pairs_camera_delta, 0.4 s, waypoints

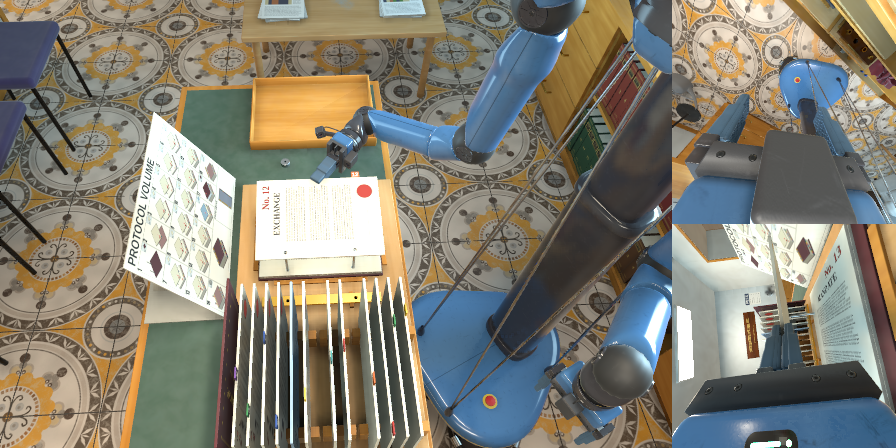R -47 -111 1243, -57 73 -38, -2 45 89, 5. L 410 337 907, -1 56 83, -48 -73 49, 94. Base. Camera 1105, 1 -56 -83

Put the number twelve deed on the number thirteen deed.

R: position x=+0 y=+36 z=+50 rotation rx=+2.0 ry=+0.0 rz=-0.1 grip=-4 | L: position x=+0 y=+0 z=+0 | base forward=+0 left=+0 turn_left=+0.0
